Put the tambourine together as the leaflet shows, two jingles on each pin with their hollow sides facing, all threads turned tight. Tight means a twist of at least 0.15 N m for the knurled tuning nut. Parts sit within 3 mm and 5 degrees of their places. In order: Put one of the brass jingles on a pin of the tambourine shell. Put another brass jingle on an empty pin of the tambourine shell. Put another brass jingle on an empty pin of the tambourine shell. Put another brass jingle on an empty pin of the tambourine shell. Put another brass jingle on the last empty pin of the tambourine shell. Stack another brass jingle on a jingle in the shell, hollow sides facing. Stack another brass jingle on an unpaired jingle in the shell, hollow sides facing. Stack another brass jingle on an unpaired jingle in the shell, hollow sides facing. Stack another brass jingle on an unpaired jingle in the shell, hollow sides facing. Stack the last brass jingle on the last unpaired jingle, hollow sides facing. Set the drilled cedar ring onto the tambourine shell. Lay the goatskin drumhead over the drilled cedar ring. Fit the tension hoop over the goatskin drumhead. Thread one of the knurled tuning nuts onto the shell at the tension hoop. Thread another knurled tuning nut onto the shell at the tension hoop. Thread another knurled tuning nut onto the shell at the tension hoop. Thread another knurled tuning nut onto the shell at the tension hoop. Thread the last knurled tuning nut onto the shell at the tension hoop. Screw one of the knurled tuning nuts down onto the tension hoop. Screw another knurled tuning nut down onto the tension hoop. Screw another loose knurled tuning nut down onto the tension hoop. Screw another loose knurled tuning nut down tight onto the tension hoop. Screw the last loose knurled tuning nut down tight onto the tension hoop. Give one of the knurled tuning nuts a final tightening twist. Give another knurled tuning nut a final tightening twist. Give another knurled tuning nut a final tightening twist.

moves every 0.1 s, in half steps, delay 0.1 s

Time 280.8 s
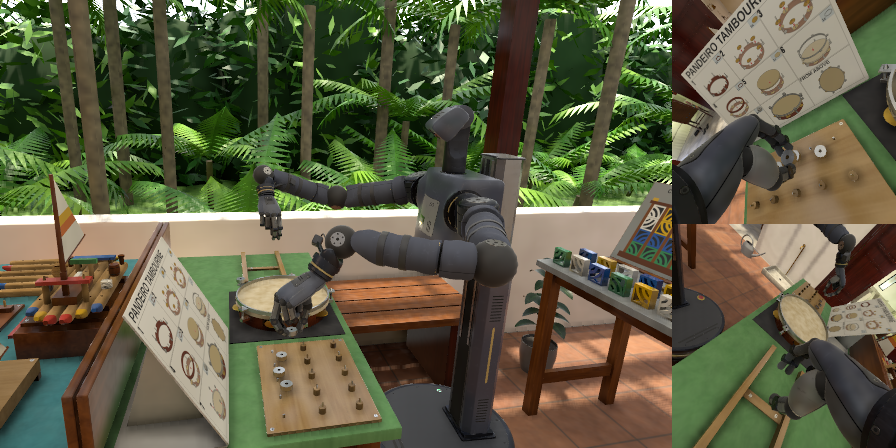C514 R449609627500600500536500407038t515520624i524573625m506573625r490540566l478539559e504585679 L479616474500600499592500539017t514470624i524438626m506438625r490457556l478459551e579570457

L489500612500484500500e431500523
L489500612500484500500
L489498612500484498500
L489500612502484498500
L489500612500484500500
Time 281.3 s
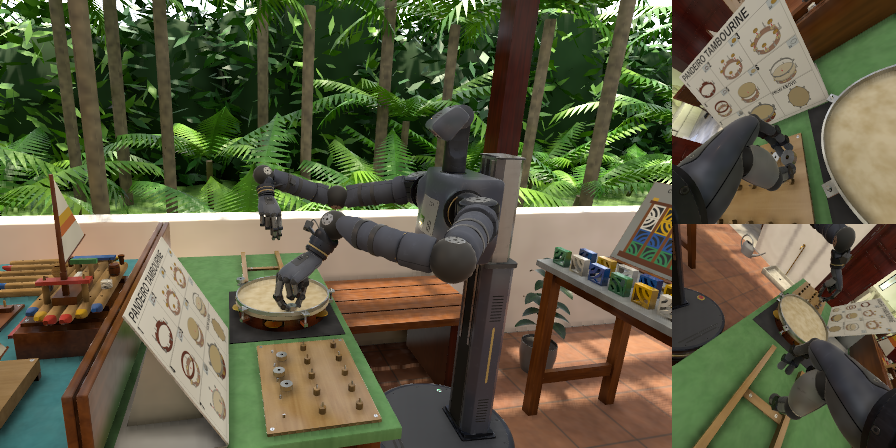C514 R449609627500600500536500407038t515520624i524573625m506573625r490540566l478539559e504585679 L476616504500600500585500552017t514470624i524438626m506438625r490457556l478459551e559571464

L489500612500486500500e413504564
L489500612500486500500e415496572
L489498612500484500500
L491498612500484500500
L491500612500484500500e430494595
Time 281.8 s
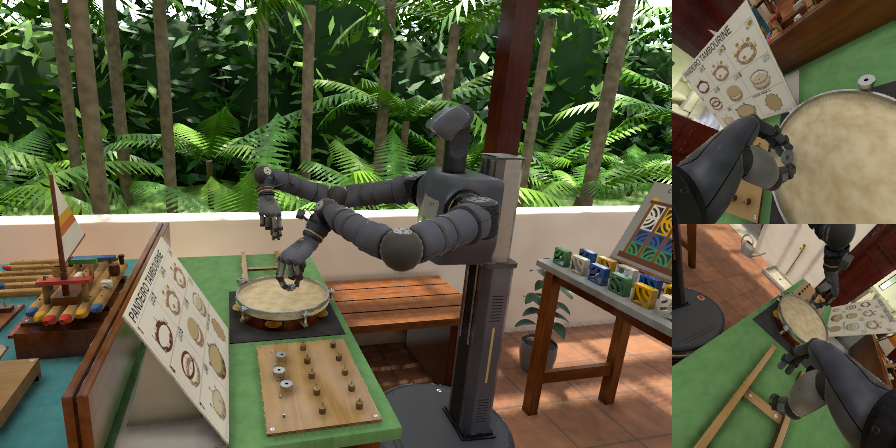C514 R449609627500600500536500407038t515520624i524573625m506573625r490540566l478539559e504585679 L473616538500600500576500565017t514470624i524438626m506438625r490457556l478459551e532573488

L489500612500484500500e435462599
Re498504498 L489498612500486500500e445444604
L491498610500486500500e455444608
L491498602502486500500e465454608
L492500588502486500500e478472593
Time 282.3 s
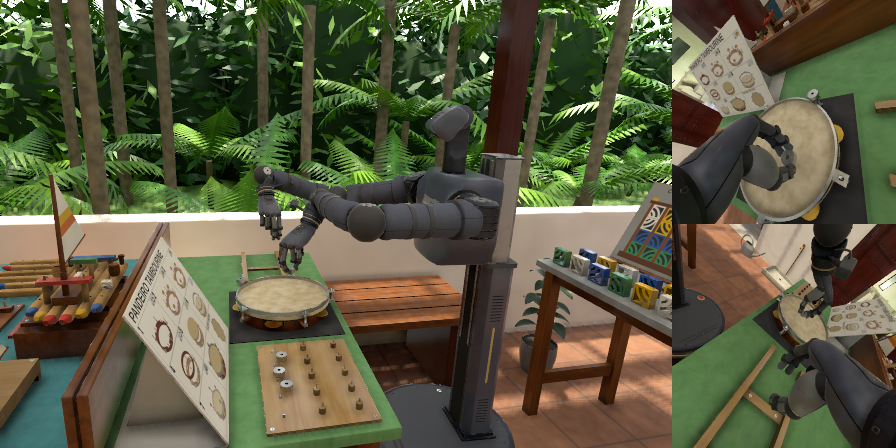C514 R449609627500600500536500407038t515520624i524573625m506573625r490540566l478539559e504585678 L470616566500600499566501575017t514470624i524438626m506438625r490457556l478459551e519563511

L495504566500490500500e487486573
L496510540500496500500e494492544
L497512518502498500500t502487496i499509497m500506498e497496522
Lt502490497i499508497m500504498
L502502498
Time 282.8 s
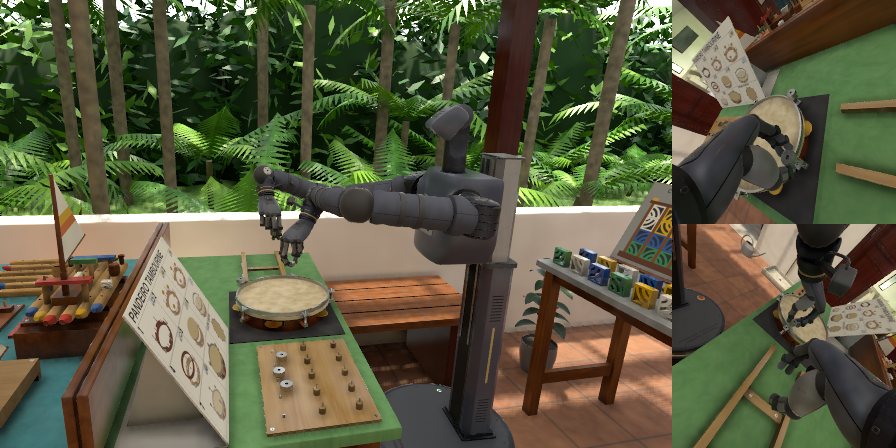C514 R449609627500600500536500407038t515520624i524573625m506573625r490540566l478539559e504585679 L469618581500600500560500580017t514470624i524438626m506438625r490457556l478459551e516558528

Lt502489497i499507498
L500502500t502488497m500504499
hold
L500500500
Lt501487497m499505498
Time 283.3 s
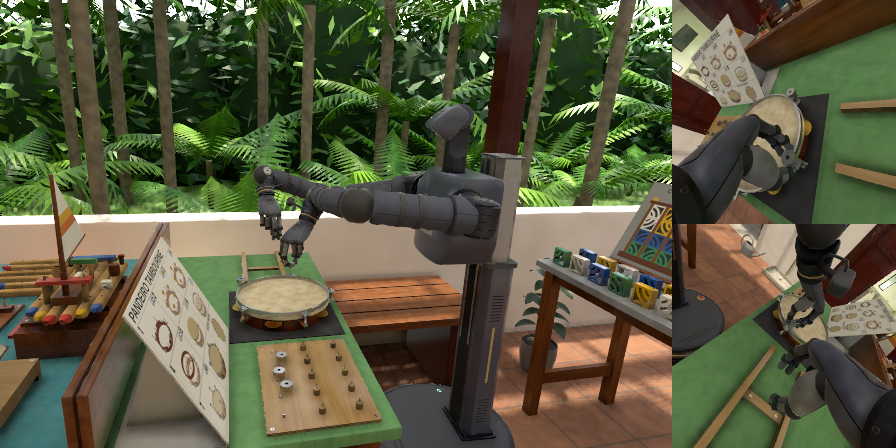C514 R449609627500600500536500407038t515520624i524573625m506573625r490540566l478539559e504585679 L469618581500600500560500580017t515471624i524439626m507438625r490457556l478459551e516559528

hold
Li498508498
Lt502487496i498508497
L502502498t502486496i498509497m500506498
L506510494
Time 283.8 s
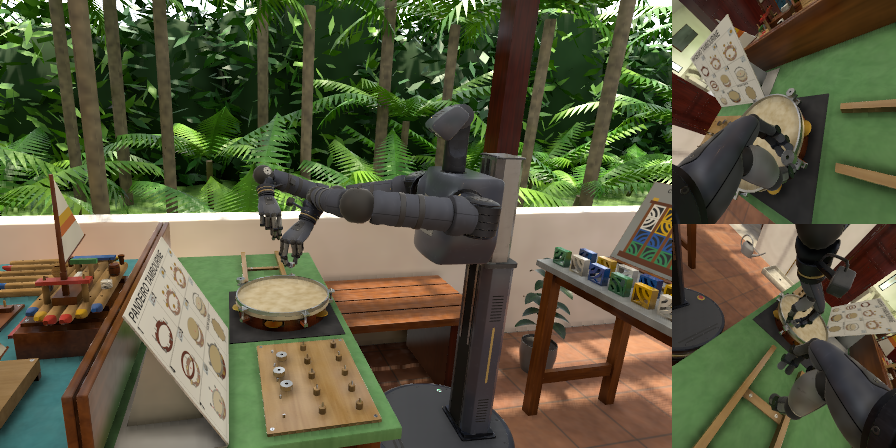C514 R449609627500600500536500407038t515520624i524573625m506573625r490540566l478539559e504585679 L469618581500600500560500580017t515470624i524438626m506438625r490457556l478459551e516559528

L508514492
L504514494t502485496
L500512498
L500510500
L500508500
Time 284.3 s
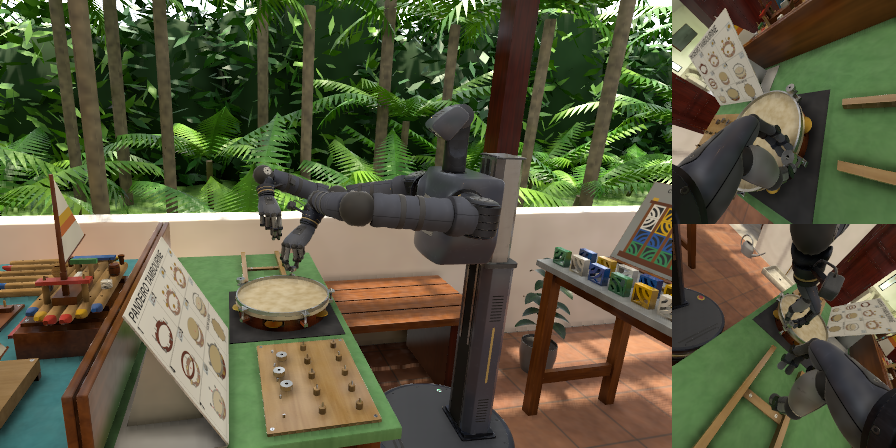C514 R449609627500600500536500407038t515520624i524573625m506573625r490540566l478539559e504585679 L470621580500600500560500580017t515470624i524438626m506439625r490457556l478459551e516560527

L500506500
L500506500
L500508500
L502508500
Lt501485495i498510497m500506497
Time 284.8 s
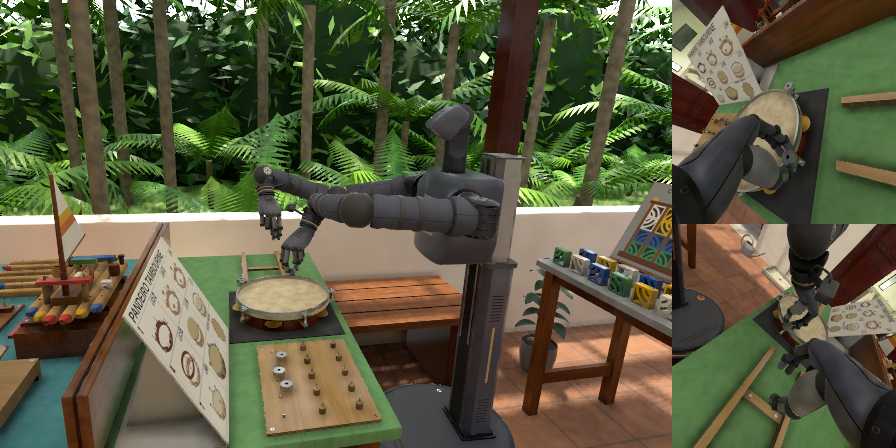C514 R449609627500600500536500407038t515520624i524573625m506573625r490540566l478539559e504585679 L470623580500600500560500580016t515470624i524438626m506439625r490457556l478459551e516562527

Lt501484495
hold
hold
L500502500500512500500
L500502500500526500500
L500502500500544500500
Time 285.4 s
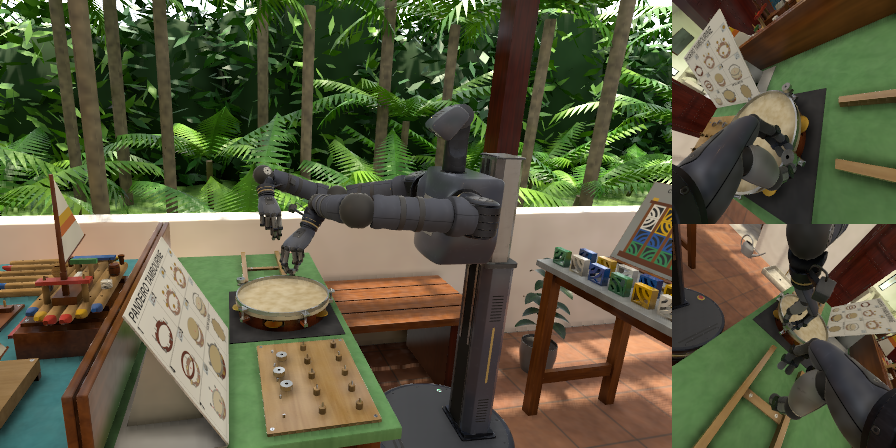C514 R449609627500600500536500407038t515520624i524573625m506573625r490540566l478539559e504585679 L470624580500600500565500576016t515470624i524438626m506439624r490457556l478459551e516561526

L500502500500564500500e512482447
L500502500500580500500
L500502500500592500500
L500502500500596498500e528494421
L502502500500598500500
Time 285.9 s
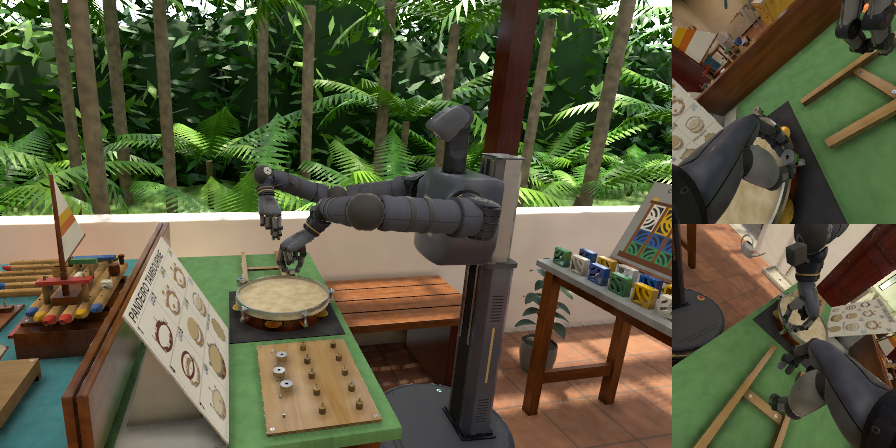C514 R449609627500600500536500407038t515520624i524573625m506573625r490540566l478539559e504585678 L469624580500600500598500518016t515470624i524438626m506439624r490457556l478459551e520559511

L502502502500596500500
L502502502500592500500e524498453
L502502502502584500500e517488471
L502502502502574500500
L502502502502568500500
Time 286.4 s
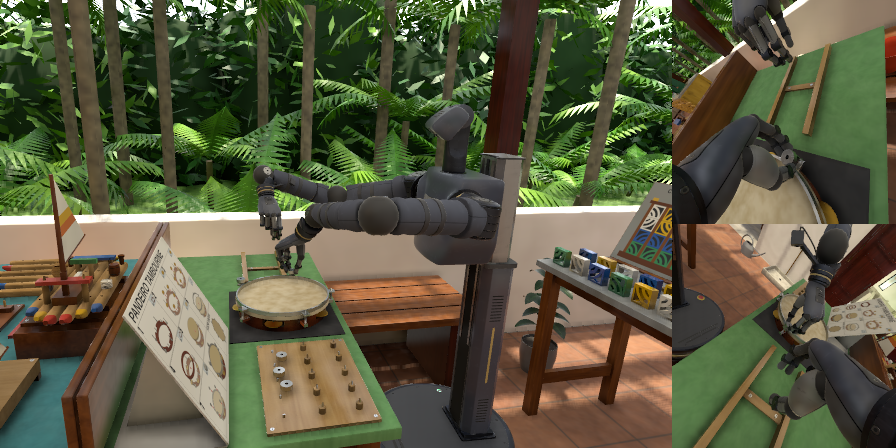C514 R449609627500600500536500407038t515520624i524573625m506573625r490540566l478539559e504585679 L469624580500600500579500439016t515470624i524438626m506439624r490457556l478459551e526557497

L504502502500568498500
L504502502500570498500e496536504
L504502502500572500500
L504502502500578500500
L504502502500586498500
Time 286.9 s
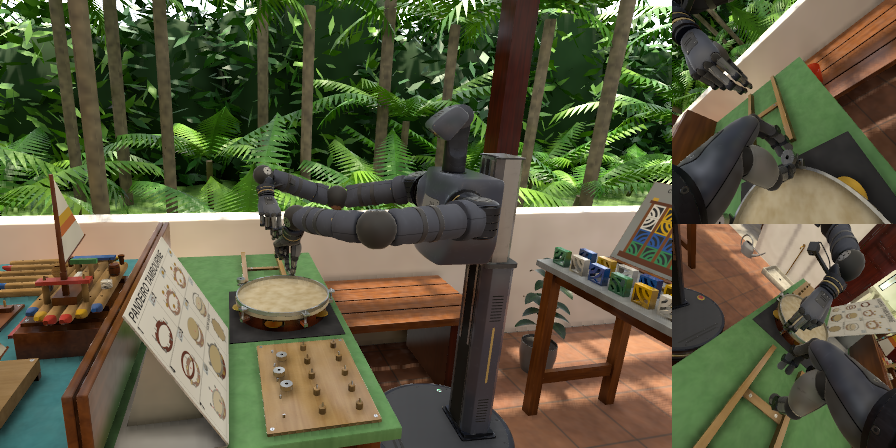C514 R449609627500600500536500407038t515520624i524573625m506573625r490540566l478539559e504585679 L469624580499600500525500403016t514470624i524438626m506439624r490457556l478459551e526565497

L504502500500592498500e469526569
L504502500500596498500
L504502502498598498500
L506502500498596498500
L506502500500580500500
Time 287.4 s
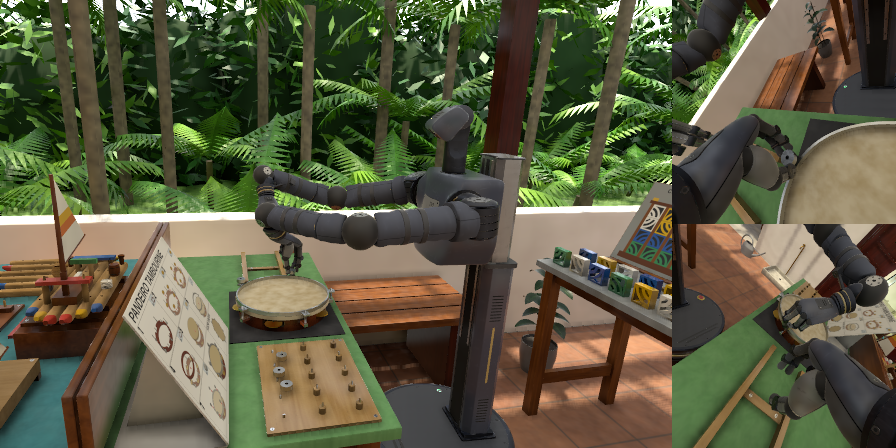C514 R449609627500600500536500407038t515520624i524573625m506573625r490540566l478539559e504585679 L469624581500600500442500419016t514470624i523439626m506439624r490457556l478459551e518572517

L504500500498560500500
L504500500498536498500
hold
L504500498498502500500m500504499
Le498492496
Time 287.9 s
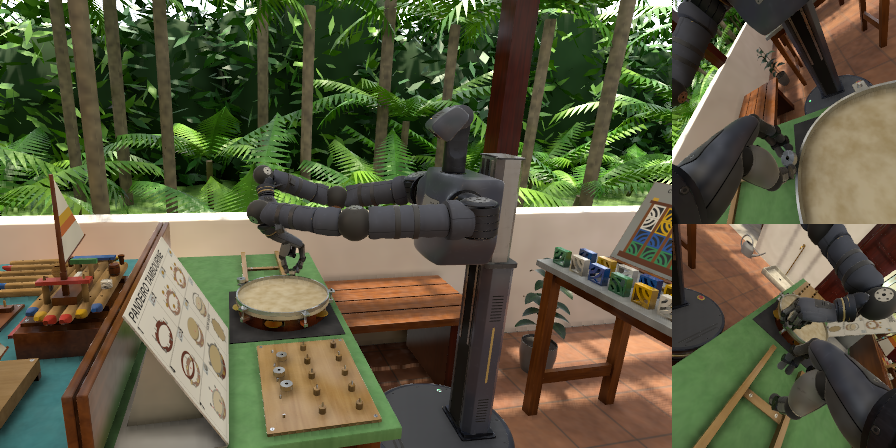C514 R449609627500600500536500407038t515520624i524573625m506573625r490540566l478539559e504585678 L470624581500600501416501446016t514471624i523439625m506440624r490457556l478459551e515572535

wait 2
Lt502487497i499507498m500504499
Lt501496499i500502499m500501499
Lt500501500i500499500m500499500
Lt500502500i500498500m500497500
Lt500502500i500496500m500496500
Lt500503500i500495500m500496500
